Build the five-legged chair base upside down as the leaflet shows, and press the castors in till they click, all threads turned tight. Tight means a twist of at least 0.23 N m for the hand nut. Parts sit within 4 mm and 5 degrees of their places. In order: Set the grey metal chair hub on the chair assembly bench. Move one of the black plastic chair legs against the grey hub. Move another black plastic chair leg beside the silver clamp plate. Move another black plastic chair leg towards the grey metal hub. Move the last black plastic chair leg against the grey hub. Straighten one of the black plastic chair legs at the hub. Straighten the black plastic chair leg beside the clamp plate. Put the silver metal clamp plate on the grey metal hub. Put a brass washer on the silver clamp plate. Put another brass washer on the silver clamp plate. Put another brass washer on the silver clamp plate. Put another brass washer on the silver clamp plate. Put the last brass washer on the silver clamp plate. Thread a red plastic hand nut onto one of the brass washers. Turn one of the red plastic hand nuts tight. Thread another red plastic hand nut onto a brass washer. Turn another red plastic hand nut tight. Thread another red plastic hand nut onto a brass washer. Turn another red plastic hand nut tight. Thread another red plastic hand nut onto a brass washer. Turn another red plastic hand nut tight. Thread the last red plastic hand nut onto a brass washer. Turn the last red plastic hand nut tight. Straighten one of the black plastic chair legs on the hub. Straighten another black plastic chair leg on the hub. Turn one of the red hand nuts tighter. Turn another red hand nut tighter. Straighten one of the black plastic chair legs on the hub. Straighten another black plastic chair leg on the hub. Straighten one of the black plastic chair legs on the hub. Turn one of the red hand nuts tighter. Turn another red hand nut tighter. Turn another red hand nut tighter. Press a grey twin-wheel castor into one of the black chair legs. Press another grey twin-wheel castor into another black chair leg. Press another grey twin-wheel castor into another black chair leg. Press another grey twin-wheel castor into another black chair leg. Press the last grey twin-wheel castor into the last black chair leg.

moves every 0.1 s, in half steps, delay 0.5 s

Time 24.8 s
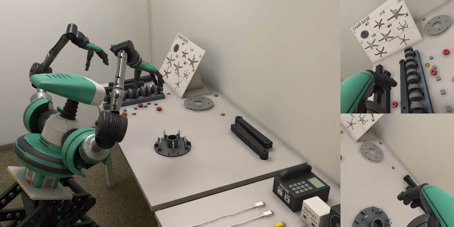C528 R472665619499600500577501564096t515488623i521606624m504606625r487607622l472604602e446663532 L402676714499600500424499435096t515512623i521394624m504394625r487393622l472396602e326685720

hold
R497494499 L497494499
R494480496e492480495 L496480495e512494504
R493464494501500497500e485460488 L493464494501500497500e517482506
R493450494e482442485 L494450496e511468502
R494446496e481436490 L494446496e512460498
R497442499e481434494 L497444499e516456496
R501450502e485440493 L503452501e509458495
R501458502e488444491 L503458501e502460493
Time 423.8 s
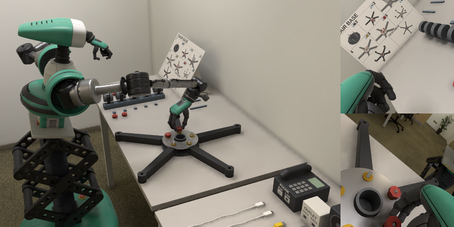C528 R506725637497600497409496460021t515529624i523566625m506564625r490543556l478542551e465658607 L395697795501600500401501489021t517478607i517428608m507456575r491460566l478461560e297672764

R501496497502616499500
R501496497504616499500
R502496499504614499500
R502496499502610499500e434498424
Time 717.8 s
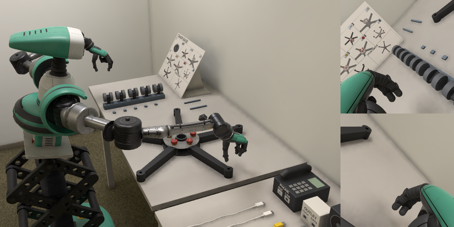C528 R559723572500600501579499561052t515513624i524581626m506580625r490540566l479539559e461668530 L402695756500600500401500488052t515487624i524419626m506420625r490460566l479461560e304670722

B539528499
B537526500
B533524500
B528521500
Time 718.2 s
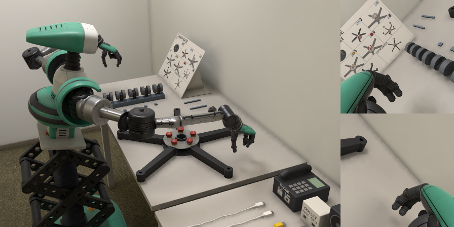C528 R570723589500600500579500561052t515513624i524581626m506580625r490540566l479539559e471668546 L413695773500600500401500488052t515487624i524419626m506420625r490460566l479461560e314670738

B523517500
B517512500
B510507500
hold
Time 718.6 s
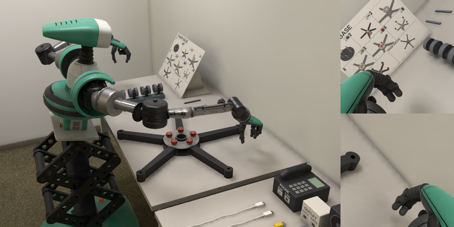C528 R580723604500600500579500561052t515513624i524581626m506580625r490540566l479539559e482668563 L423696788500600499401499488052t515487624i524419626m506420625r490460566l479461560e326670755

hold
hold
hold
hold
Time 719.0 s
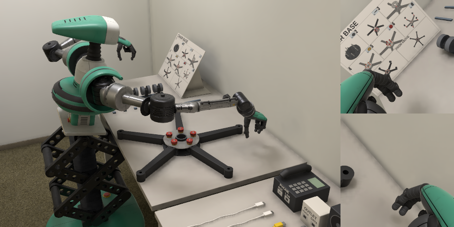C528 R587723615500600500579500561052t515513624i524581626m506580625r490540566l479539559e489668574 L430696799499600499401499488052t515487624i524419626m506420625r490460566l479461560e332670766

R498476511500518500500
R493454522500536500500
R491454533500554500500
R490472542500566500500
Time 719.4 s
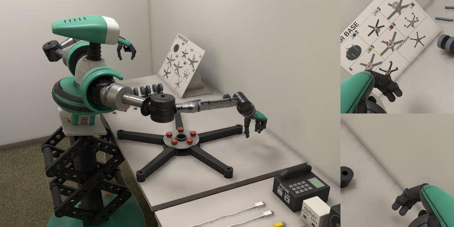C528 R587723615500600500579500561052t515513624i524581626m506580625r490540566l479539559e489668575 L430695799500600500401500488052t515487624i524419626m506420625r490460566l479461560e333670767

R490488548500572500500
R492496548500574500500e519478534
R491500546500574500500e526480548
R489500547500574500500e531484561
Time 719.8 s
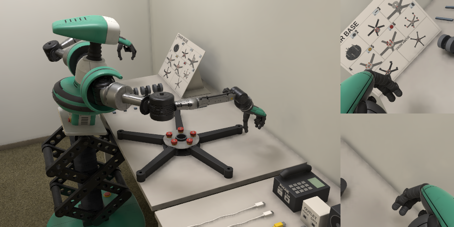C528 R586717618500600500588500547052t515513624i524581626m506580625r490540566l479539559e488665573 L430695799500600499401500488052t515487624i524419626m506420625r490460566l479461560e333670767

R488502547501576502500e534488575
R489502547501576502500e534490588
R489504547501574502500e531494595
R489506545499574503500
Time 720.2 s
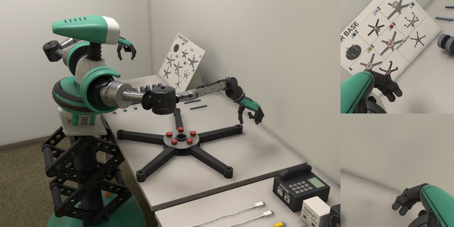C528 R584715628500600500600500496052t515513624i524581626m506580625r490540566l479539559e490661576 L430696799499600499401499488052t515487624i524419626m506420625r490460566l479461560e333670767

R489516545500574504500
R490528542500568504500
R492538535499554503500
R492540524500540500500
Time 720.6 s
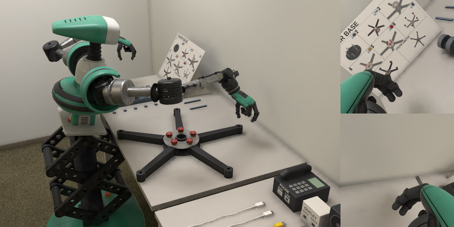C528 R582714637501600501584500445052t515513624i524581626m506580625r490540566l479539559e497658591 L430695799500600499401499488052t515487624i524419626m506420625r490460566l479461560e333670766

R494526513500522500500
hold
hold
hold
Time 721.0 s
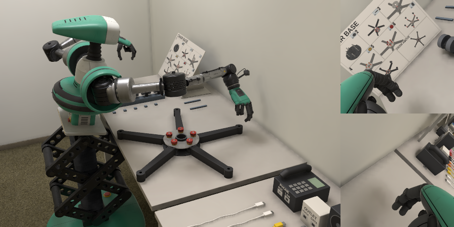C528 R580718646500600500546500411052t515513624i524581626m506580625r490540566l479539559e501661613 L430696799500600499401499488052t515487624i524419626m506420625r490460566l479461560e333670766

R494518500
R489536500
R489546500
R494544500
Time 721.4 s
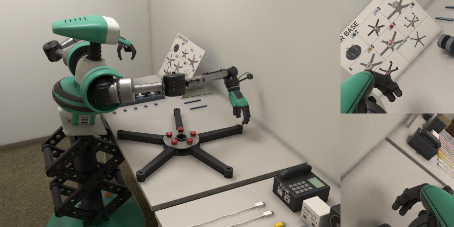C528 R580722649500600500534500406052t515513624i524581626m506580625r490540566l479539559e501665624 L430695799500600499401500488052t515487624i524419626m506420625r490460566l479461560e333670767

R496542501
R498534501e499510509
R500520500
hold
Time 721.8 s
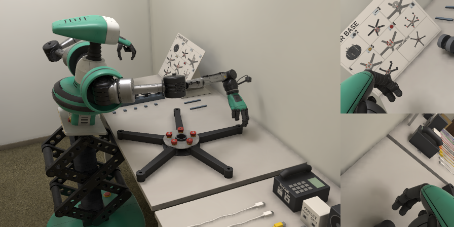C528 R578727648500600500534500406052t515513624i524581626m506580625r490540566l479539559e501667622 L430696799500600499401500488052t515487624i524419626m506420625r490460566l479461560e333670766

hold
R500500500
Rt500503500i500497500m500497500
Rt500509500i500492500m500491500
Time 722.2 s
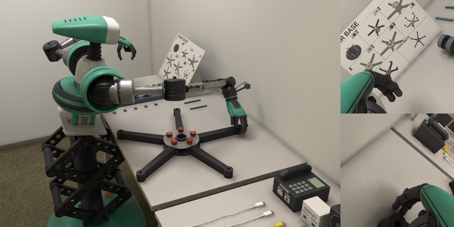C528 R578735649500600500534500406052t515513624i524581626m506580625r490540566l479539559e501670623 L430695799500600499401500488052t515487624i524419626m506420625r490460566l479461560e333670766

Rt500512500i500487500m500488500
Rt500511500i500487500m500488500
Rt500502500i500493500m500494500
Rt500501499i499498499m500499499
Rt500507498i499497498m500498498r500500499l500501499
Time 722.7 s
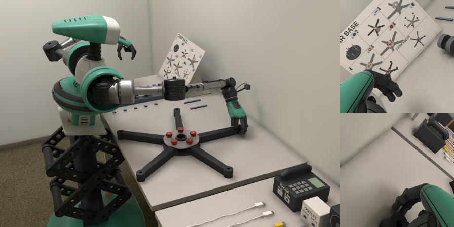C528 R578736649500600500534500406049t515515624i524579626m506578625r490540566l479539559e501670623 L430695799500600499401500488052t515487624i524419626m506420625r490460566l479461560e333670766

Rt501513497i499495498m500496498r500500497l500500497
Rt501513497i499494498m500495498l501500497
Ri499493499r500500497l501500497
Rr500500497
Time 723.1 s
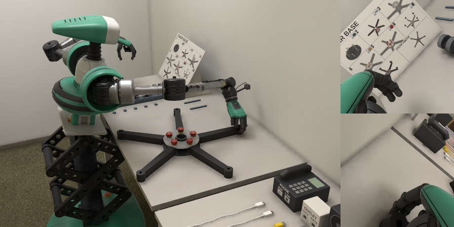C528 R578736649500600500534500406030t515523625i524568626m506567626r490540566l479539559e501670623 L430695799500600499401500488052t515487624i524419626m506420625r490460566l479461560e333670766

Rl500500498
Rr500500497l500500498
hold
Rr500501497l500501498
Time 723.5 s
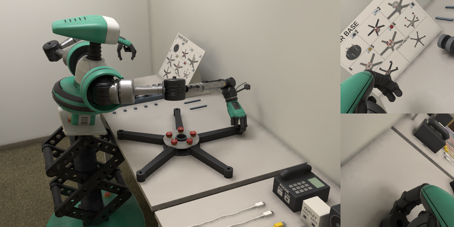C528 R578736649500600500534500406029t515524624i524567625m506567625r490540563l479539557e501671623 L430695799500600499401499488052t515487624i524419626m506420625r490460566l479461560e333670766

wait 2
R500498496r500501499l500501499
R502498493
R502498493
R502498493r499501499l500501499
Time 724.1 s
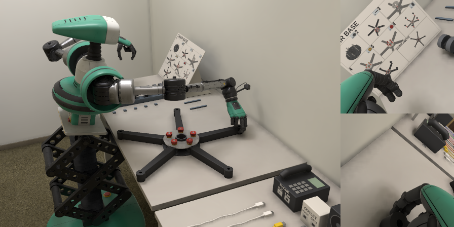C528 R578736649500600500534500406029t515524624i524567626m506567625r490540559l479539553e501671623 L430695799500600499401500488052t515487624i524419626m506420625r490460566l479461560e333670766

R502498493
hold
hold
hold
Rt500506499i500497499m500498499
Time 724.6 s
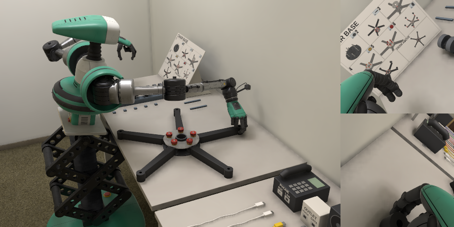C528 R578736648500600500534500406029t515524624i524567626m506567625r490541557l478541551e501670623 L430696799500600499401500488052t515487624i524419626m506420625r490460566l479461560e333670766

Rt499500500i500499500m500499500
Rt500499500i500501500m500501500
Rt500499500i500502500m500502500
Rt500498500i500503500m500503500
Rt500498500i500503500m500503500
Rt500492500i500510500m500509500r500500503l500499503
Ri500510500m500510500r500499504
Rt500495500r501497504l501498506
Rr500499505l500499503
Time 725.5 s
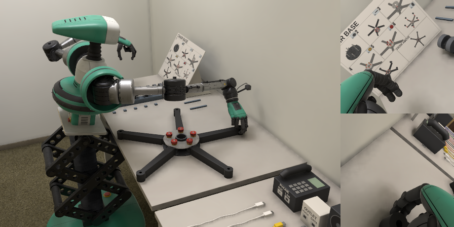C528 R578736647500600500534500406032t515521624i524568626m506568625r490542556l478542551e501670622 L430695799500600499401500488052t515487624i524419626m506420625r490460566l479461560e333670766

Rr500500504l500500503
Rr500501503l500500502
Rr500500502
Rr500500502
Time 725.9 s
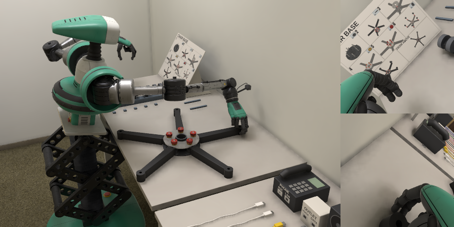C528 R578736647500600500534500406048t515515624i524578626m506577625r490541559l478541553e501670622 L430695799500600499401500488052t515487624i524419626m506420625r490460566l479461560e333670766

Rl501500501
hold
R500490500
R500474500l500499501
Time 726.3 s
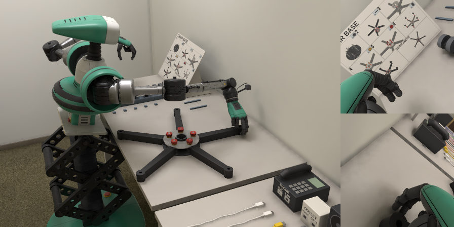C528 R578736647500600500534500406052t515513624i524580626m506580625r490540564l478540558e501670622 L430695799500600499401500488052t515487624i524419626m506420625r490460566l479461560e333670766

R500458500
R500450500
R500450500
R499456498
R499470498
hold
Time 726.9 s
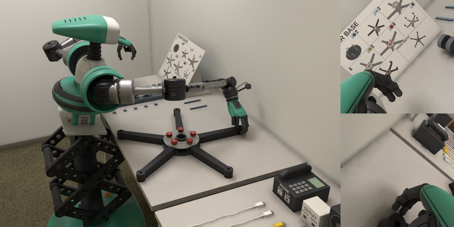C528 R578733647500600500534500406052t515513624i524580626m506580625r490540566l479540559e501669622 L430695799500600499401499488052t515487624i524419626m506420625r490460566l479461560e333670766

hold
hold
hold
B499500500
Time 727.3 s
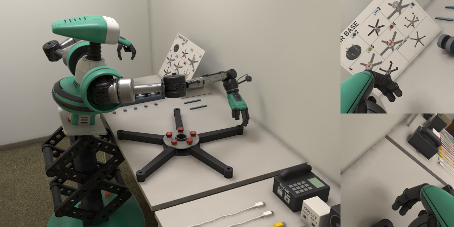C528 R578724647500600500534500406052t515513624i524580626m506580625r490540566l478539560e501665620 L430695799500600499401500488052t515487624i524419626m506420625r490460566l479461560e333670766

R500498500 B490500500
B475499500
B463499500
B459499500
B465499500
